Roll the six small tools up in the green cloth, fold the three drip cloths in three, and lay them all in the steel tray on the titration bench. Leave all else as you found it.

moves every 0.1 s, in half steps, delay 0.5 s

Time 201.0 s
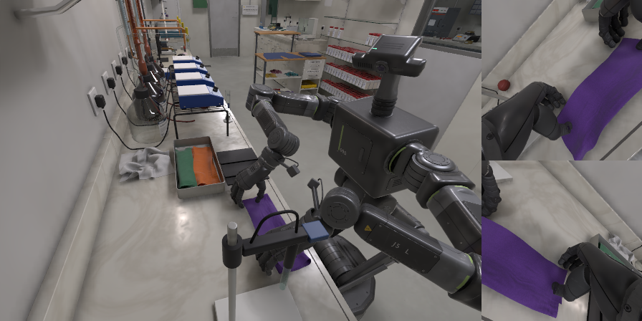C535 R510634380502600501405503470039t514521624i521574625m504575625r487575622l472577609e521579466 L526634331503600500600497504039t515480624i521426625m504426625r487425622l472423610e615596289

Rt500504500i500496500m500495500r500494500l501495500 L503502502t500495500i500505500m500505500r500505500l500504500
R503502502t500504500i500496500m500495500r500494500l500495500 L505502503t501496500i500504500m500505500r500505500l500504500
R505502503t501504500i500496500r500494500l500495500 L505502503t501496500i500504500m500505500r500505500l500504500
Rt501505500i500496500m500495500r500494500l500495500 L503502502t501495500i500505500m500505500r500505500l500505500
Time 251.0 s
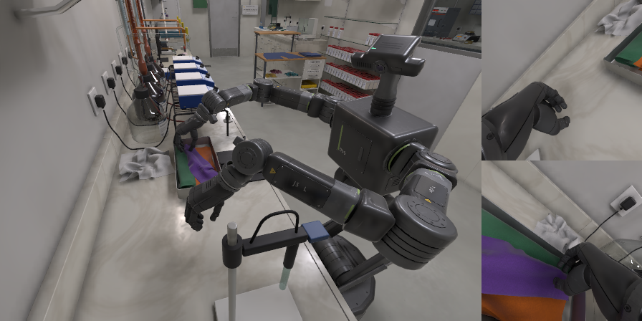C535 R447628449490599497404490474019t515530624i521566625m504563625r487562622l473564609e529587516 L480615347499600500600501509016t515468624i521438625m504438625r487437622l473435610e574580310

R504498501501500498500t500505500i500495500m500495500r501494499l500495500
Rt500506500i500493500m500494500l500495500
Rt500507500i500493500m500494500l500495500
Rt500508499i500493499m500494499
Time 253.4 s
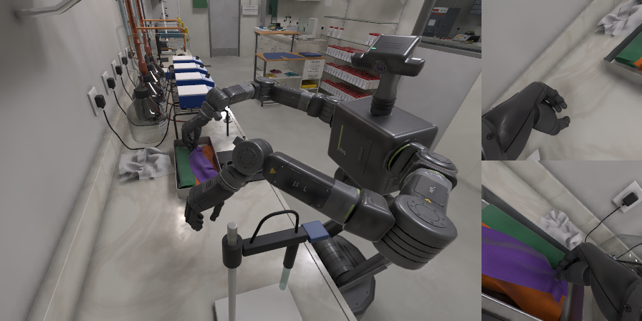C535 R454627451495600499404495474000t515540626i522555626m503551627r488547621l472548609e530586519 L480615347499600500600501509016t515468624i521438625m504438625r487437622l473435610e574580310

R509492504501500498500
hold
R503496500
hold
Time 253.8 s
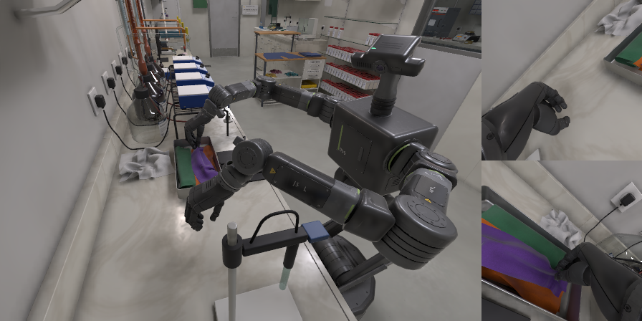C535 R457625452496600499404496474000t515541626i522555626m503551627r488547621l472548609e532586521 L480615347499600500600501509016t515468624i521438625m504438625r487437622l473435610e574580310

hold
Rt500513496i499493498m501494497r500501500l500501500
R501496498t500510497m501496497r500502500l500502500
Rt500500498i500499499m500503498r499509501l500507500
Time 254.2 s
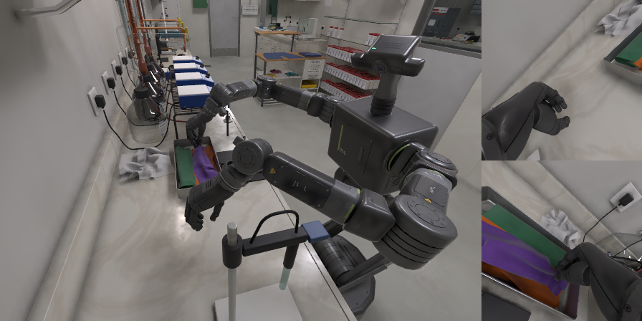C535 R458624453497600500403497474000t515541626i522555626m503551627r488547621l472548609e532585522 L480615347499600500600501509016t515468624i521438625m504438625r487437622l473435610e574580310

R501496498499500502500t499503498i500495499m500500498r500504500l500504500
R498498499t499497498i500501499m500505499r500507500l500507500
R498498499499500502500t499499498i499499499m500503500r500502500l500504500
R498496499t499493498i499506498m500509500r500508500l500507500
R498496499t500498499i500503499m500502500r500503500l500503500
R498496499500500503500t500494500i500507500m500506500r500507500l500507500
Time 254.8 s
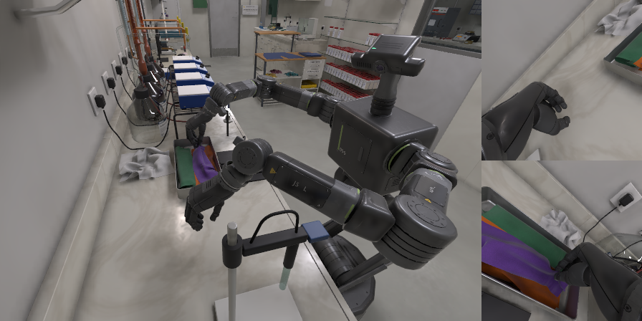C535 R458624453497600500403497474000t516540626i521555627m504551627r488548621l472550609e532585522 L480615347499600500600501509016t515468624i521438625m504438625r487437622l473435610e574580311

R498496499t500496501
R498498499499500502500t500491501i500509501m500509500r500509500l500509500
R497496498498500503500t500492500i500508500m500508500r500508500l500508500
R495490497499500504500t500494500
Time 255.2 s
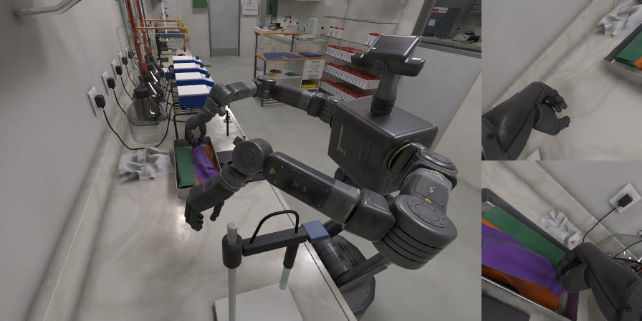C535 R457623453496600499404496474004t515537624i521555625m504557625r488556621l472558609e532585521 L480615347499600500600501509016t515468624i521438625m504438625r487437622l473435610e574580311

R495482497499500504500
R496472495499500504500
R495468494498500506500
R496470492498500506500
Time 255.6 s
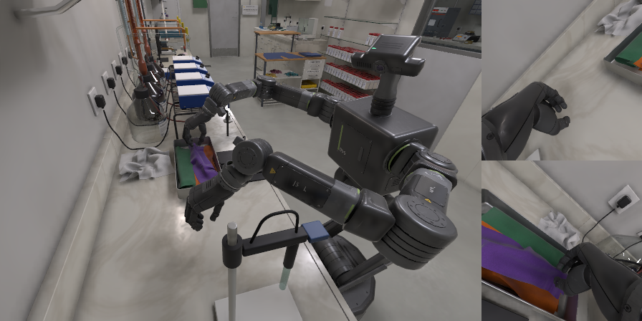C535 R456623452495600499404494474018t515531624i521563625m504563625r488564621l472566609e532585521 L480614347499600500600501509016t515468624i521438625m504438625r487437622l473435610e574580311

R498476496
R500484497
hold
hold
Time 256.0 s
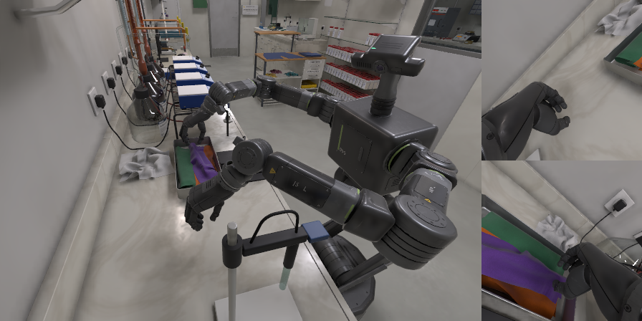C535 R455620452492600498404491474029t515525624i521569625m504569625r488570621l472571609e532584521 L480615347499600500600501509016t515468624i521438625m504438625r487437622l473435610e574580311

hold
R499508504501500498500
R496516509502500494500t500501500i500499500m500499500r500499500l500499500
R495522511501500491500t501504500
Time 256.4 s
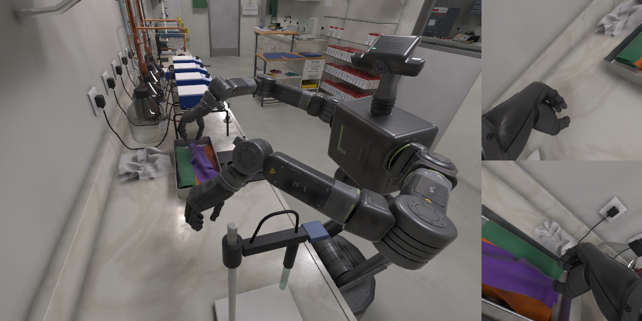C535 R454615450489599497404489474030t515525624i521569625m504569625r488570621l472571609e531583520 L480614347499600500600501509016t515468624i521438625m504438625r487437622l473435610e574580310

R495526511503500492500t500501500
R497526508502500494500t501503500m500499500
R499522504t500499500
R500522503501500498500
R500520503i500499500r500499500
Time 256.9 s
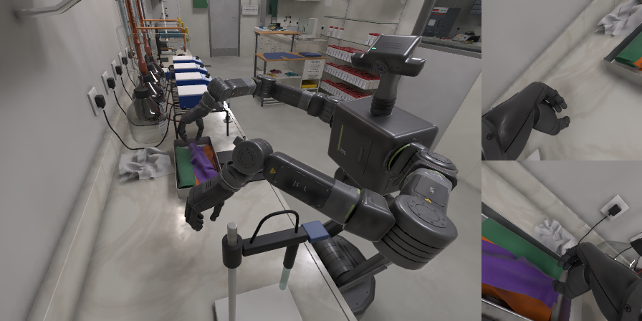C535 R453617451491600498404491474029t515525624i521569625m504569625r488569621l472571609e531584519 L480614347499600500600501509016t515468624i521438625m504438625r487437622l473435610e574580310

R502516501
R502512501
hold
hold
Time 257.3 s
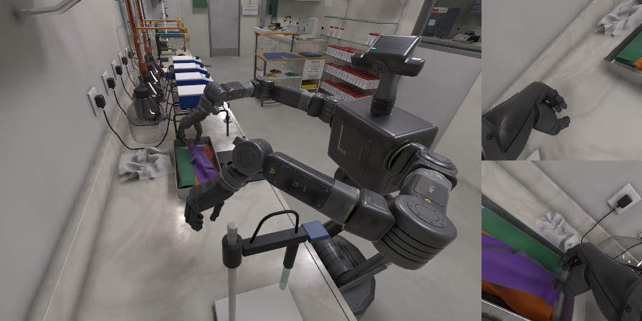C535 R452623453496600499404496474026t515527624i521568625m504568625r488569621l472571609e530586519 L480615347499600500600501509016t515468624i521438625m504438625r487437622l473435610e574580311

Rt500502500i500499500m500497500r500498500l501497500
Rt500504500i500496500m500495500r500496500l501495500
Rm500495500r500496500l500495500
Rt500504500i500496500m500495500r500495500l500495500
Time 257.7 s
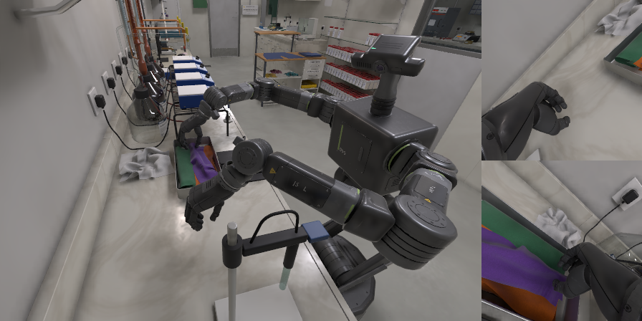C535 R452627454496600499404496474026t515526624i521567625m504568625r488568621l472571609e530587519 L480615347499600500600501509016t515468624i521438625m504438625r487437622l473435610e574580310

Rt500503500i500496500m500495500r500495500l500495500
Rt500503500i500496500m500495500r500495500l500495500
Rt500504500i500496500m500495500r500495500l500495500
Rt500504500i500496500m500495500r500495500l500495500
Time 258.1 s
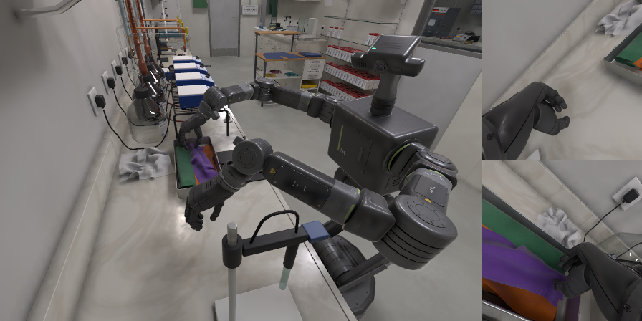C535 R452628454496600499404496474023t515528624i521566625m504565625r488566621l473568609e530587519 L480614347499600500600501509016t515468624i521438625m504438625r487437622l473435610e574580310

Rt500504500i500496500m500495500r500495500l500495500
Rt500504500i500496500m500495500r500495500l500495500
Rt500504500i500496500m500495500r500495500l500495500
Rt500505500i500495500m500494500r500495500l500495500
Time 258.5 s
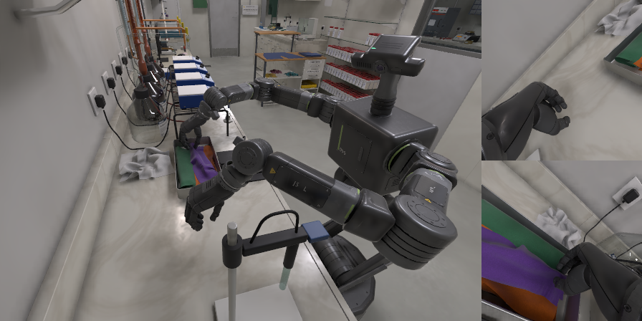C535 R452628454496600499403496474013t515532624i521561625m504559625r488560621l472562609e530587519 L480615347499600500600501509016t515468624i521438625m504438625r487437622l473435610e574580310

Rt500506500i500495500m500494499r500495500l500495500
Rt500507500i500494500
Rt500503499i500493499
Rt500510497i500495498m501495498
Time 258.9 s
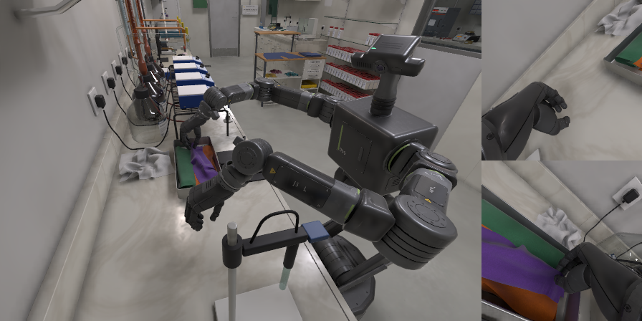C535 R452628454496600499404496474003t515536624i521556625m504553626r488554622l472555609e530587519 L480615347499600500600501509016t515468624i521438625m504438625r487437622l473435610e574580310

Rt501515495i499493497m501494497
Rt501519494i499492497m501494497
hold
hold
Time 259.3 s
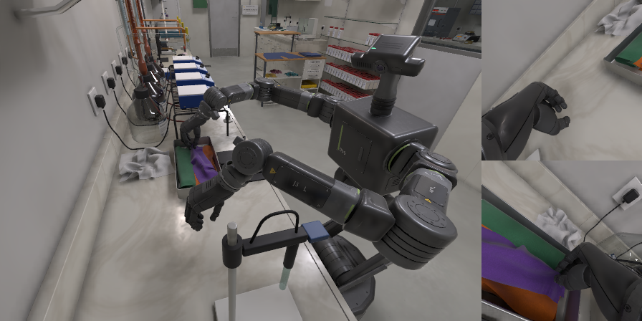C535 R452628454496600499404496474001t515536626i521554627m503550627r487548622l472550609e530587519 L480615347499600500600501509016t515468624i521438625m504438625r487437622l473435610e574580310

hold
hold
R500498500
hold
hold
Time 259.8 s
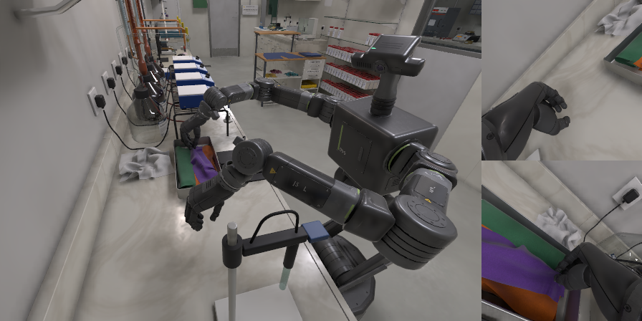C535 R452628454496600499404496474000t516537626i521553626m503550627r488547622l472549609e530587519 L480615347499600500600501509016t515468624i521438625m504438625r487437622l473435610e574580310

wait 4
R503494500
R503492500
R503488500
R503484500
R501482498
R501482498e497484493
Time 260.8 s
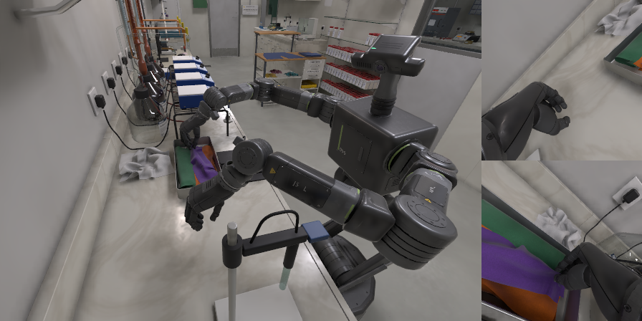C535 R451628454496600499404496474000t516537626i521553626m503549627r488547622l472549609e530587519 L480615347499600500600501509016t515468624i521438625m504438625r487437622l473435610e574580310

R503484500e500486497
R503486500e498496496
R502492501
hold
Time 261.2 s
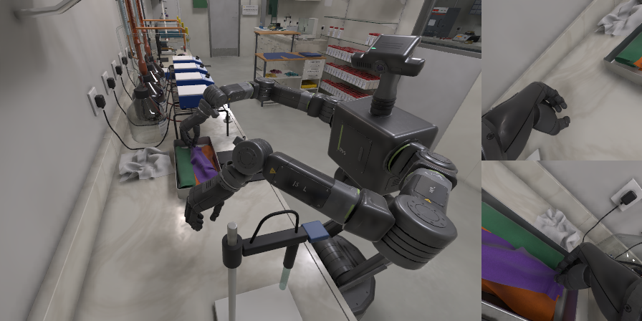C535 R451625454497600499403496474000t516537626i521553626m503549627r488547622l472549609e530587519 L480615347499600500600501509016t515468624i521438625m504438625r487437622l473435610e574580310

hold
hold
hold
R505488496
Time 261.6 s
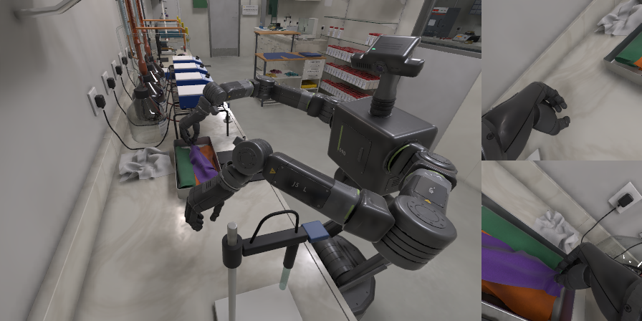C535 R451623454496600499403496474000t516537626i521553626m503549627r488547622l472549609e530585518 L480614347499600500600501509016t515468624i521438625m504438625r487437622l473435610e574580310

R507480493501500498500
R510472490
R510466490
R511462488
R511460488
R512460487500500497500
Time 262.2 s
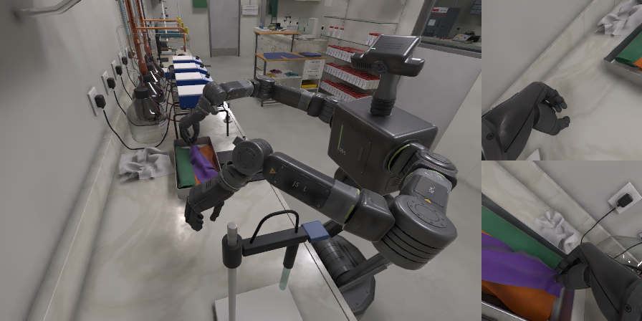C535 R451622454497600499403496474000t516537626i521553626m503549627r488547622l472549609e530584518 L480615347499600500600501509016t515468624i521438625m504438625r487437622l473435610e574580310

R512458487
R511462488
R510466490
R509472491
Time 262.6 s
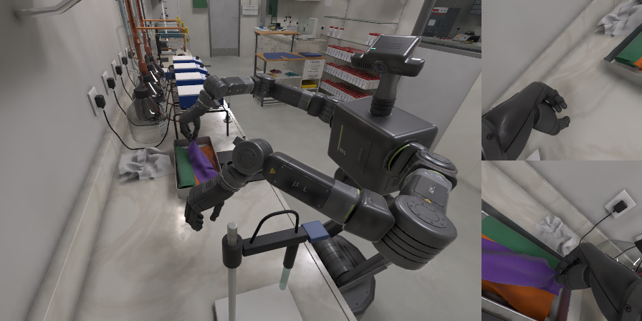C535 R453616451497600500403497474000t516537626i521553626m503549627r488547622l472549609e530581517 L480615347499600500600501509016t515468624i521438625m504438625r487437622l473435610e574580310

R507480493
R505488496
hold
hold
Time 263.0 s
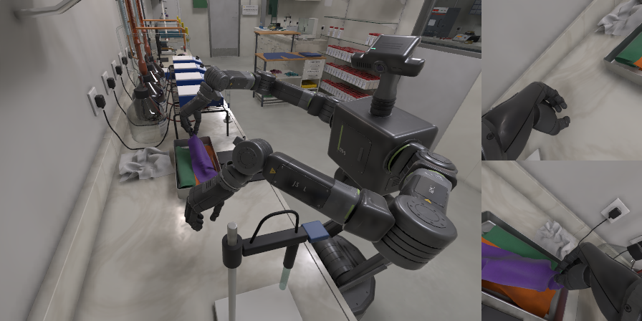C535 R455607449498600499403498474000t516537626i521553626m503549627r488547622l472549609e529578514 L480615347499600500600501509016t515468624i521438625m504438625r487437622l473435610e574580310

hold
hold
R506482492
R508464481501498498500
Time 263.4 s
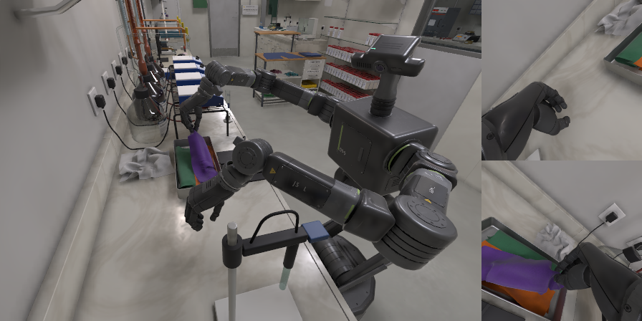C535 R456603447498600500403498474000t516537626i521553626m503549627r488547622l472549609e529576513 L480615347499600500600501509016t515468624i521438625m504438625r487437622l473435610e574580310

R514448470
R518442464501496498500
R521436461
R522436459501496498500
R523436455500496500500
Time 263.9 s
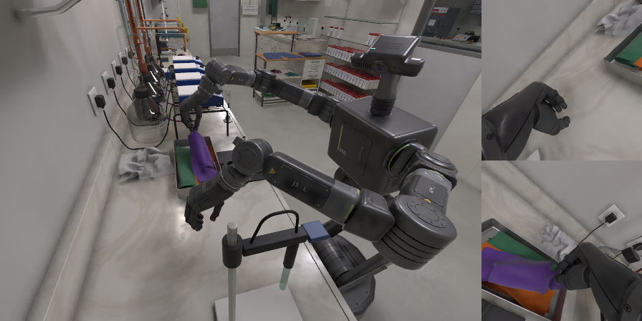C535 R457601446499600500403499474000t516537626i521553626m503549627r488547622l472549609e529575513 L480615347499600500600501509016t515468624i521438625m504438625r487437622l473435610e574580310

R525440451500496500500
R526440450500496500500
R527440448500494500500
R528444451
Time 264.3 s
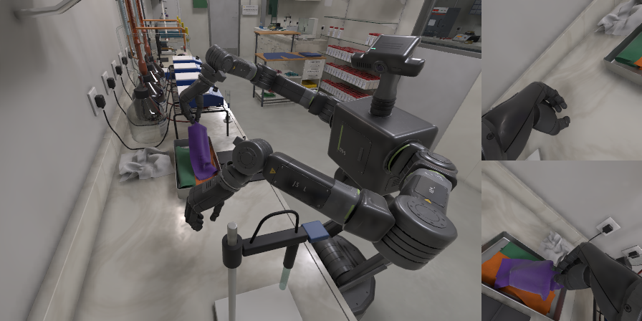C535 R460590439500600500404500472000t516537626i521553626m503549627r488547622l472549609e528569506 L480615347499600500600501509016t515468624i521438625m504438625r487437622l473435610e574580310

R526448457500496500500
R520454465500496500500
R517460470499496502500
R516464474499496502500
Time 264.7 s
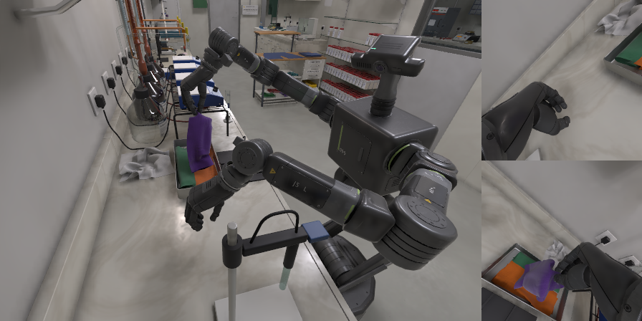C535 R465576427500600500405500468000t516537626i521553626m503549627r488547622l472549609e528562496 L480615347499600500600501509016t515468624i521438625m504438625r487437622l473435610e574580310

R515466476500496500500
R514466478500496500500
R513472482500496500500
R509480487
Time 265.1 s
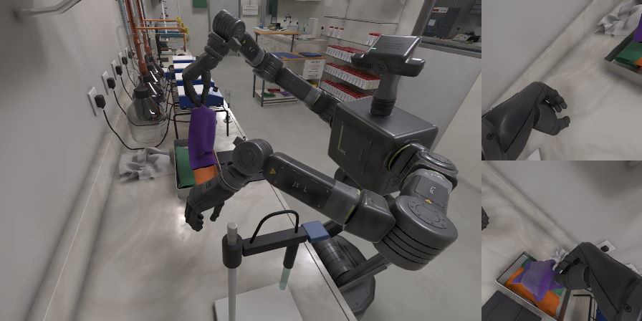C535 R470565418500600501406501465000t516537626i521553626m503549627r488547622l472549609e529555486 L480615347499600500600501509016t515468624i521438625m504438625r487437622l473435610e574580310

R507486493500498500500
R504490498
hold
hold
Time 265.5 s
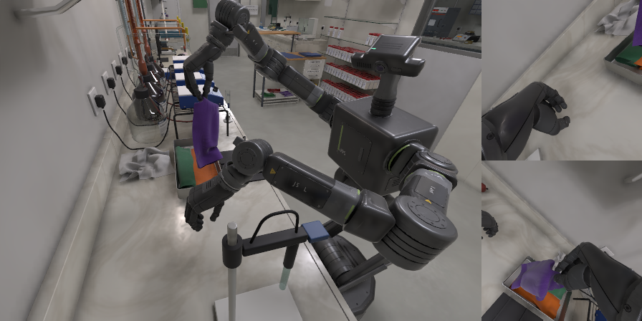C535 R472558413500600500407500462000t516537626i521553626m503549627r488547622l472549609e531551479 L480615347499600500600501509016t515468624i521438625m504438625r487437622l473435610e574580310

hold
hold
hold
R502498504
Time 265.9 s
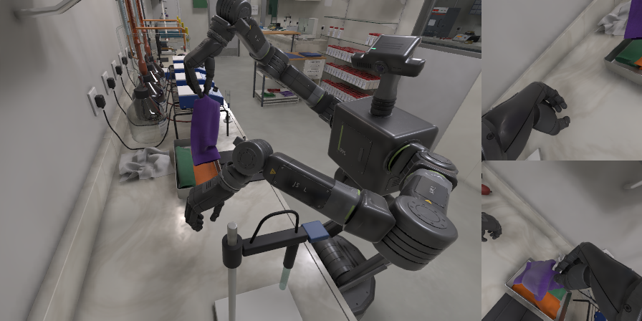C535 R473556411500600501408501461000t516537626i521553626m503549627r488547622l472549609e532549476 L480615347499600500600501509016t515468624i521438625m504438625r487437622l473435610e574580310

hold
hold
hold
hold
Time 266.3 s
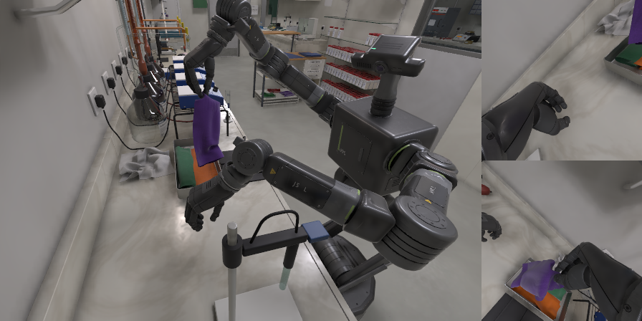C535 R473556411500600501408501461000t516537626i521553626m503549627r488547622l472549609e532549476 L480615347499600500600501509016t515468624i521438625m504438625r487437622l473435610e574580310

hold
hold
hold
hold
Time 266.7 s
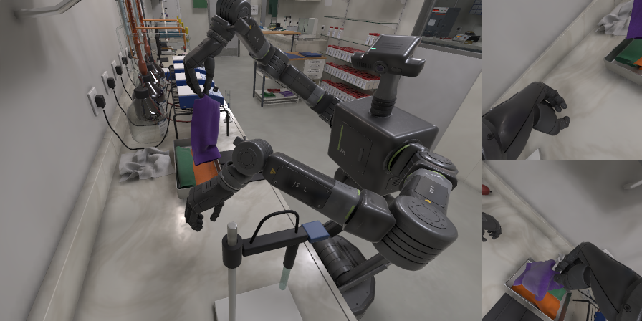C535 R473556411500600501408501461000t516537626i521553626m503549627r488547622l472549609e532549476 L480615347499600500600501509016t515468624i521438625m504438625r487437622l473435610e574580310

hold
hold
hold
hold
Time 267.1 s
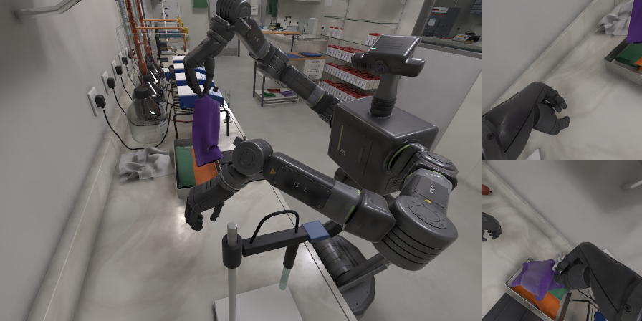C535 R473556411500600501408501461000t516537626i521553626m503549627r488547622l472549609e532549476 L480615347499600500600501509016t515468624i521438625m504438625r487437622l473435610e574580310

hold
hold
hold
hold
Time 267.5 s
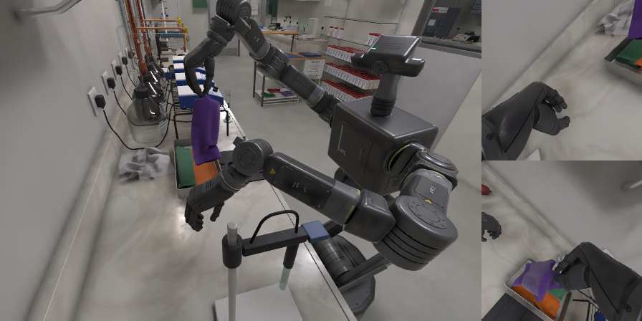C535 R473556411500600501408501461000t516537626i521553626m503549627r488547622l472549609e532549476 L480615347499600500600501509016t515468624i521438625m504438625r487437622l473435610e574580310

R513500495499500502500 L515498496t500502500i500498500m500498500r500499500l500499500
R528502485 L530498489t500503500i500497500m500497500r500497500l500497500
R539502476499502502500 L542496483
R548502468498502503500 L550496479t500503500i500497500m500497500r500497500l500497500
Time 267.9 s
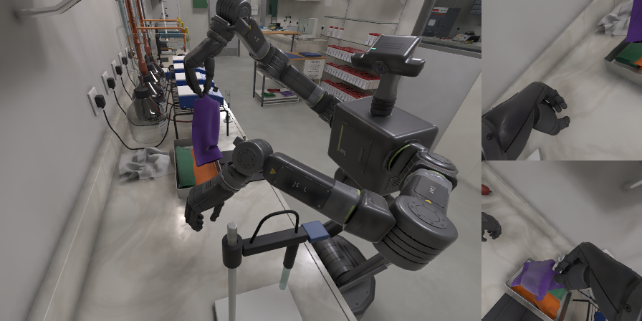C535 R473556411500600501408501461000t516537626i521553626m503549627r488547622l472549609e532549476 L480615347499600500600501509016t515468624i521438625m504438625r487437622l473435610e574580310

R551504463498502503500 L556498476500500497500
R551506460498502503500 L559498476t500503500i500497500m500497500r500497500l500498500
R550508457499502504500e508488486 L561498477l500498500e549498469
R550510457499502504500 L561498477t500503500i500497500m500497500r500497500l500497500
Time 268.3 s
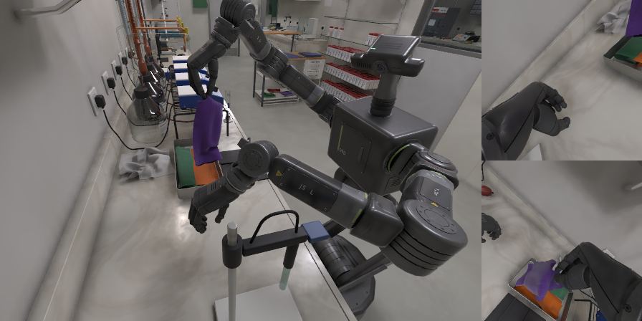C535 R477556409500600500408500461000t516537626i521553626m503549627r488547622l472549609e532549477 L484615345499600500600501509020t515471624i521436625m504436625r487435622l473433610e576581308

R550512454498502503500 L564498477500500497500
R549516452498502503500 L567502475t500503500i500497500m500497500r500497500l500497500
R548520446498504503500 L573502471500502497500
R551526443498504506500 L578504470t500503500i500497500m500497500r500497500l500497500
